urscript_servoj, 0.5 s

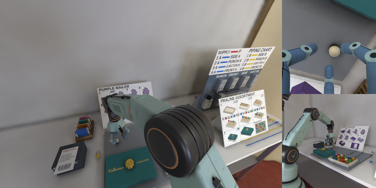R joints -37 32 74 -7 67 -57, 454 345 933, 0 -1 -100, -12 99 -1, 46, tips 0 -31 147, 27 16 147, -27 16 147. Torso joints 187. Base. Camera 68 211 1460, 86 0 -51, 0 -100 0
servoj([-0.6521, 0.5564, 1.2854, -0.1301, 1.1634, -0.9977])
rq_move(172)
set_thumb([0.000, -0.031, 0.147])
set_index([0.027, 0.016, 0.147])
set_middle([-0.027, 0.016, 0.147])
set_torso([0.187])
set_base([0.000, 0.000, 0.0000])

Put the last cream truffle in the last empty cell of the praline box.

servoj([-0.6699, 0.6073, 1.2302, -0.1301, 1.1635, -0.9811])
set_base([0.000, 0.000, -0.0001])
